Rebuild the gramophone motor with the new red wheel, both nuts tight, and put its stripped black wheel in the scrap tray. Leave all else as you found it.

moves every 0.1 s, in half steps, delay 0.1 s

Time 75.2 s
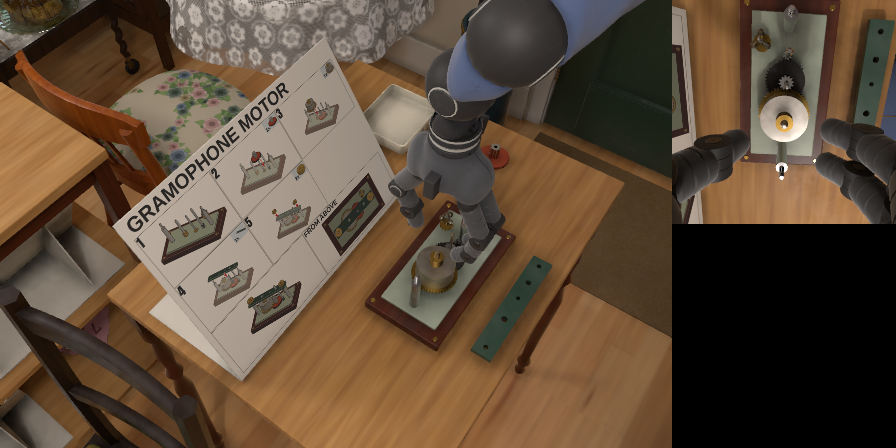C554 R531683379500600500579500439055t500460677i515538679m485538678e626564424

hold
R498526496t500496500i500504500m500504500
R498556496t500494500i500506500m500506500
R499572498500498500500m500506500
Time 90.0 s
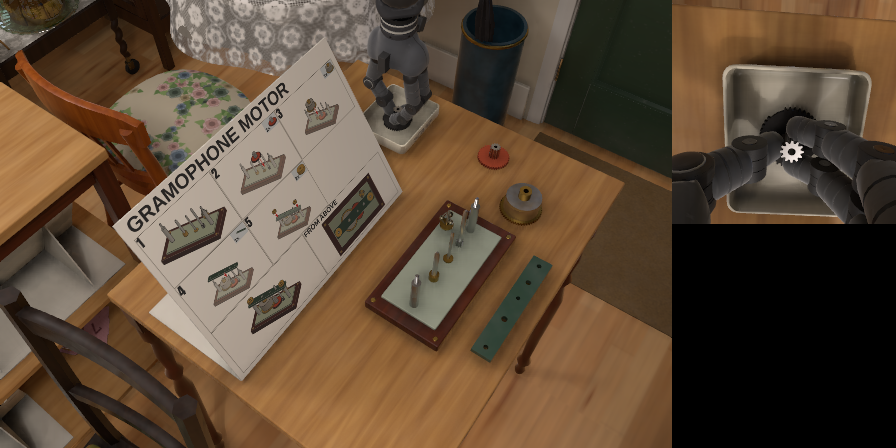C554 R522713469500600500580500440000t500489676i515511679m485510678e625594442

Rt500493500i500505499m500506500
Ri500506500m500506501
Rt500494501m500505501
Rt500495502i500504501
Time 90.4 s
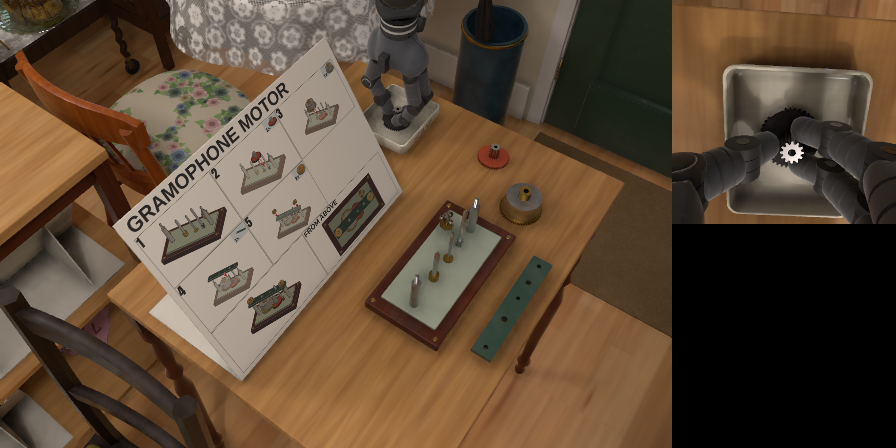C554 R522713469500600500580500440010t500483676i515516678m485516678e625594442

Rt500496501
hold
Rt500499500
Rt500502500
Ri500512500
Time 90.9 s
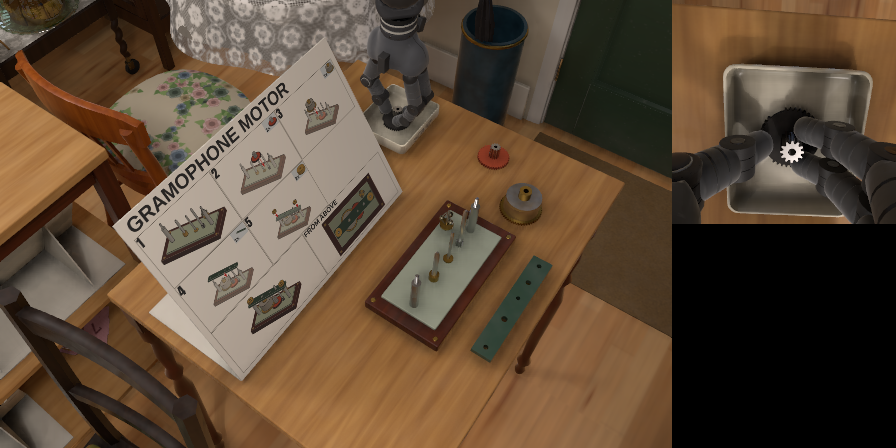C554 R522713469500600500580500440015t500480677i515517678m485517678e625594442

Ri500511499
Ri500510498
Ri500512499
Ri500511501
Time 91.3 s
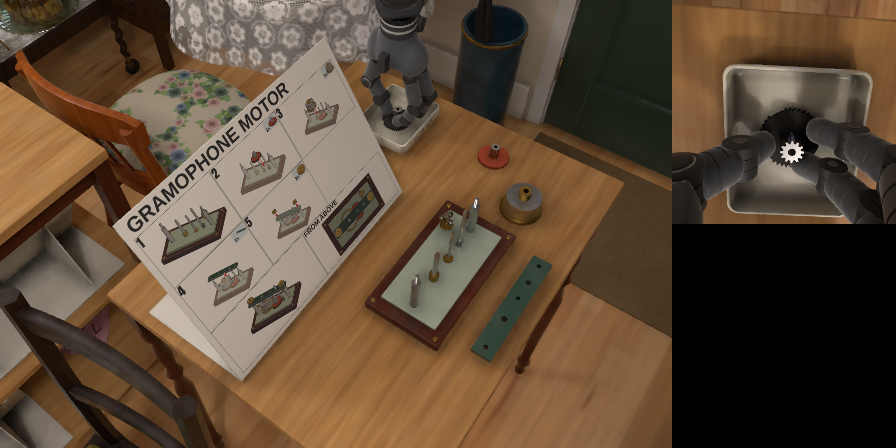C554 R522713469500600500580500440019t500482677i515529676m485517678e625594442

Ri500507502
Ri500502501
hold
Ri500499500
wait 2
R501478497t500490500i500491500m500512500
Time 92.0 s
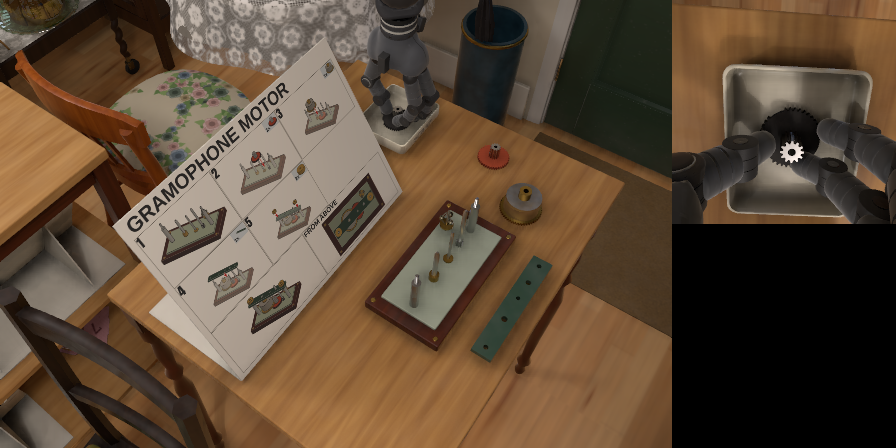C554 R522713469500600500580500440022t500482677i515536678m485517678e625594442

R501454497m500513500
R500432496m500509500
R504420494m500502500
R523426483
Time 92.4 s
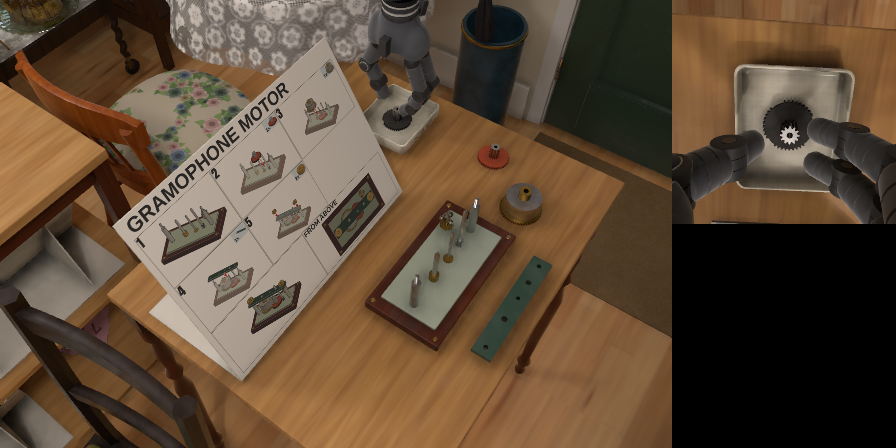C554 R523700468499600500580500440033t500472677i515527678m485528678e627587440

R548440469e544464496
R569466457e564474507
R579488451e574490516
R583498449e577498517
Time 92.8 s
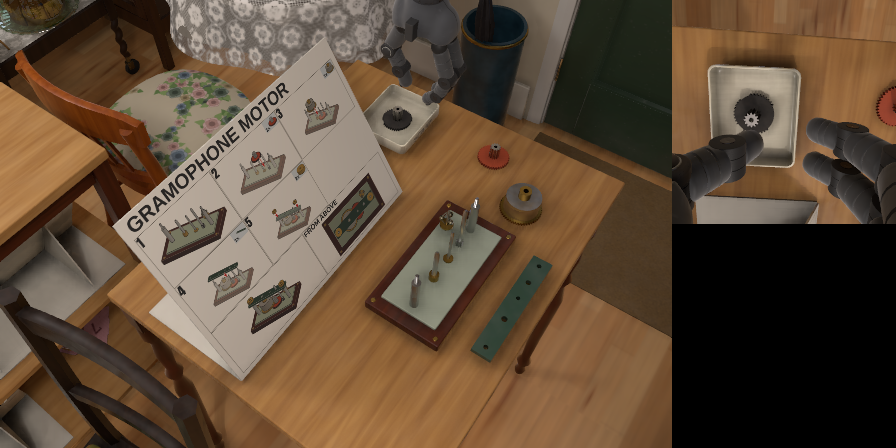C554 R536692460499600501580501440033t500472677i515527678m485527678e643581441

R582498447e576502515
R582498447e575504513
R582502447e572506511
R574514453
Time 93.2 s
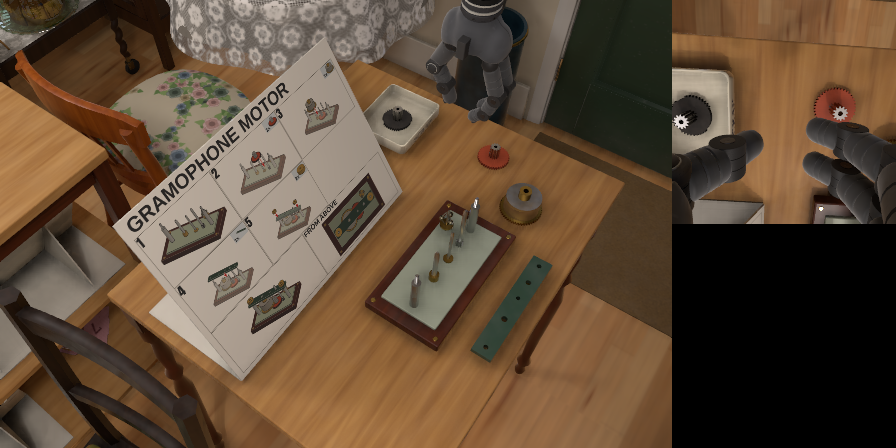C554 R554692448499600501580501440033t500472677i515527678m485527678e661580444

R558526462
R535534476
R516532487
R504520494
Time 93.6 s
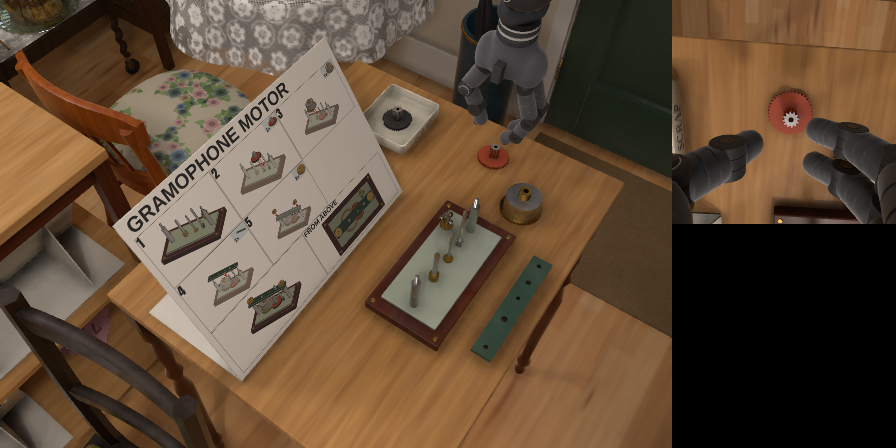C554 R563699443500600500580500440033t500472677i515527678m485527678e669584446

hold
hold
hold
hold
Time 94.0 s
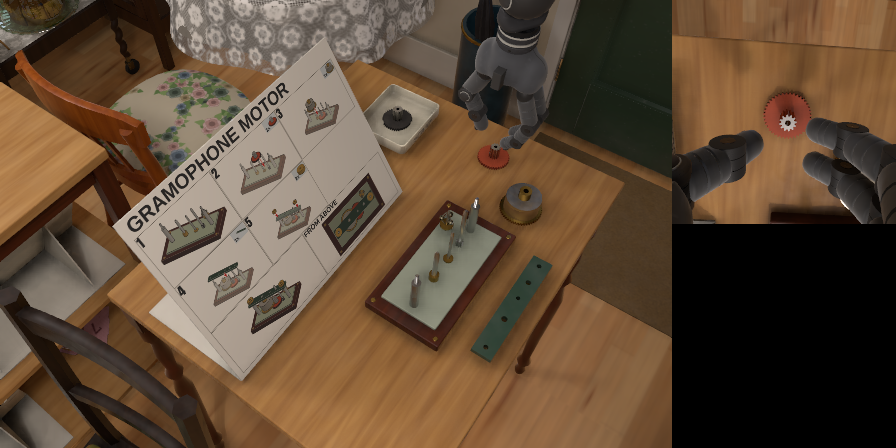C554 R563700443500600500580500440033t500472677i515527678m485527678e668585446

hold
R503516501t500503499i500499500m500499500
R504536505t500511496i500492498m500492498e493518509
R502544504t500503499i500498500m500498500
R500542500502500499500t500510497i500492498m500492498
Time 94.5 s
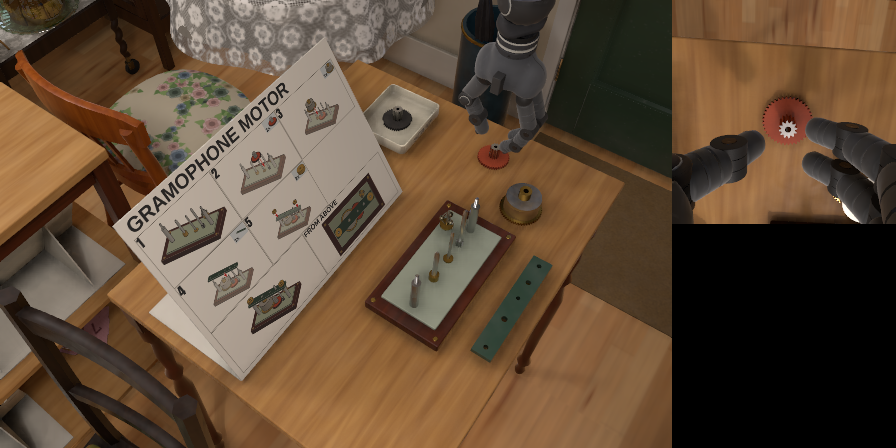C554 R564706444500600500580500440023t500478675i515523677m485523677e667588448

R501536497t500497502i500500501m500500501
R501524497t500503499i500496499m500496499
R501510497t500495502i500503501m500503501
R501500497i500502501m500502501
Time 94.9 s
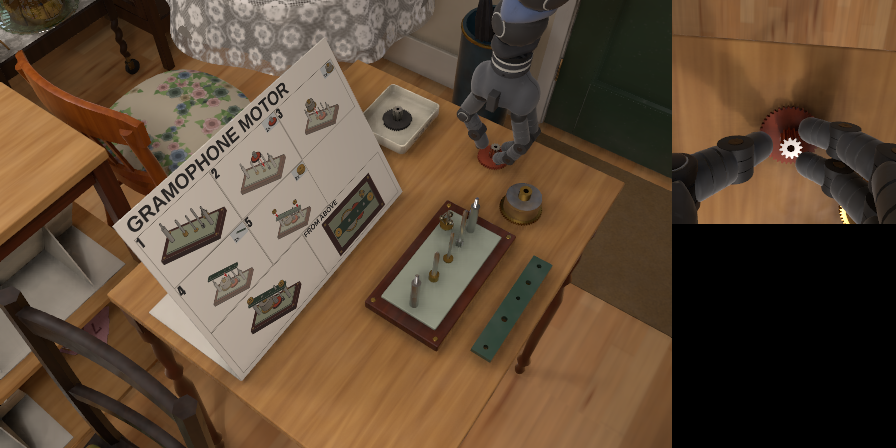C554 R564714444501600500580500440019t500479675i515521677m485520677e666591449

hold
hold
Rt500503500i500496500m500496500
Rt500504500i500495500m500495500
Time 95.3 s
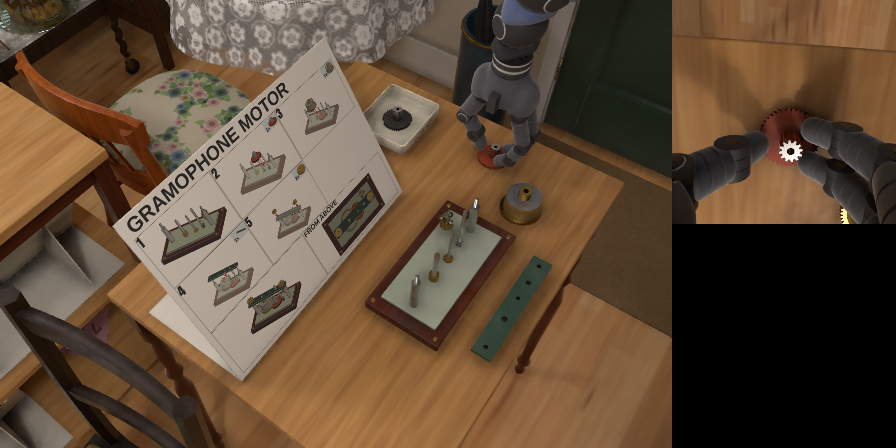C554 R564714444500600500580500440023t500476676i515522678m485522678e666591449

Ri500495500m500495500
Rt500504500i500495500m500495500
Rt500504500i500495500m500495500
Rt500504500i500495500m500495500
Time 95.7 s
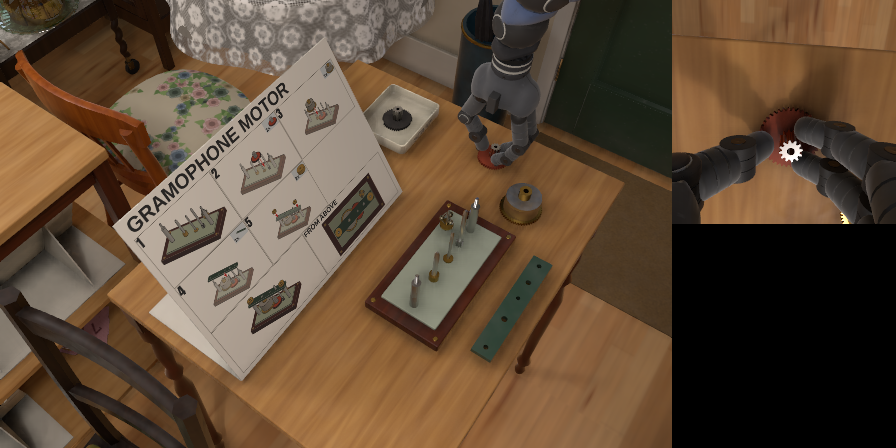C554 R564714444500600500580500440012t500482676i515516678m485516678e666591449

Rt500504501i500495500m500495500
Rt500504501i500495500m500495500
Rt500504500i500495500m500495500
Rt500501500i500495500m500495500
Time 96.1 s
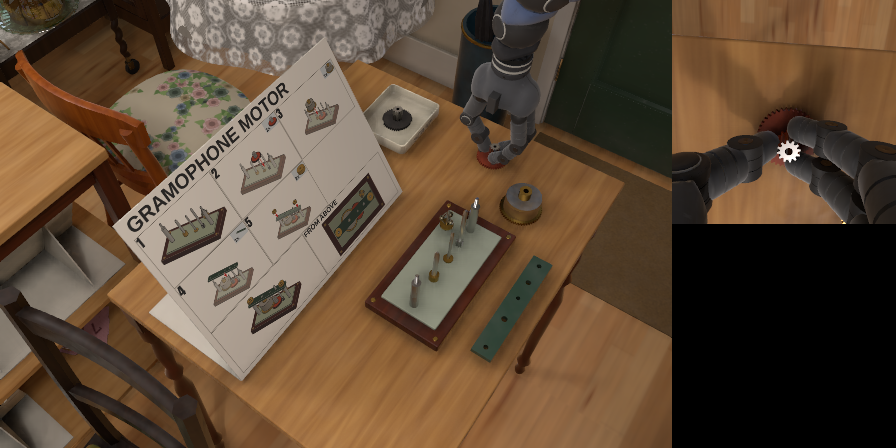C554 R564714444500600500580500440003t500486677i515511679m485511678e666591449

Rt500503499i500498499m500498499
Rt500504498i500498498
R501496497t500506498i500497498m500497498
R501484497
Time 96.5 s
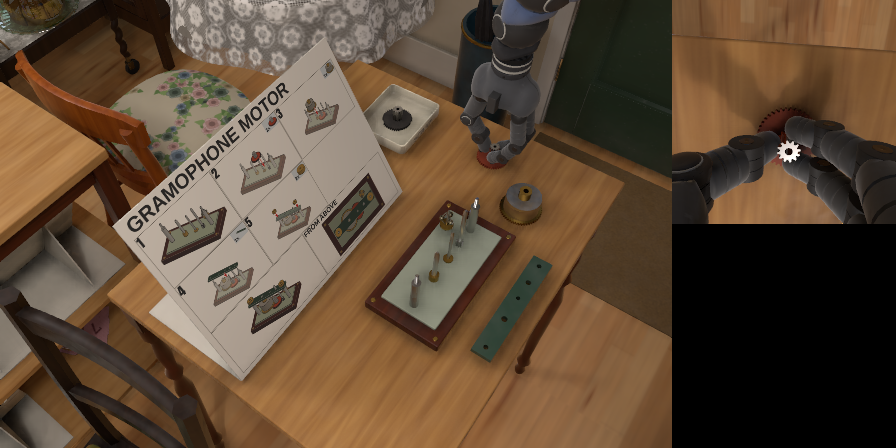C554 R564714444500600500580500440001t500487677i515510678m485510678e666591449

R499468498
R498450496
R500434496e509470485
R501416497e511460480
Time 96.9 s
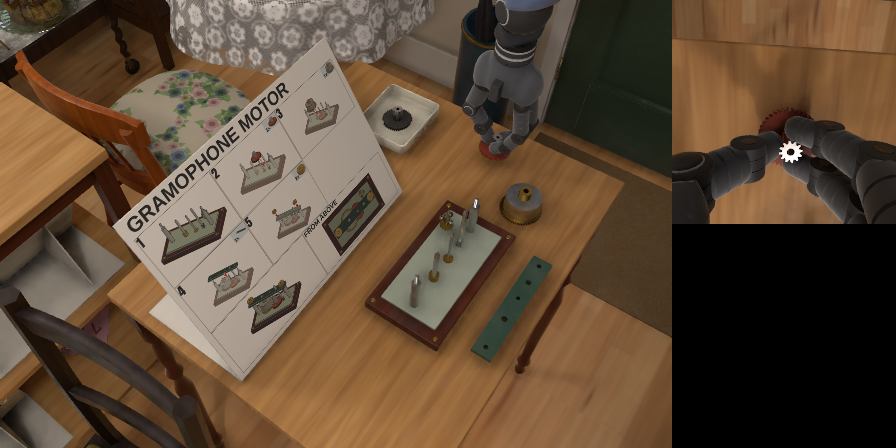C554 R564704444500600500580500440000t500488677i515510678m485510678e668586447

R498404494e510458478
R491406478e499460478
R480420459e486462478
R471450436e468472481
